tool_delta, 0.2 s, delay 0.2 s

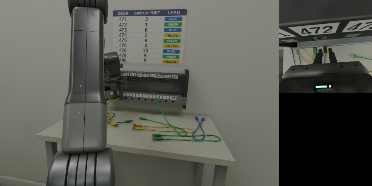R -112 228 936, 9 88 47, 98 0 -19, 20. Base. Camera 1144, 1 22 98, 100 -3 0

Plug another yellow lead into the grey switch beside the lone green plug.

R479505450508496485500 B500500500
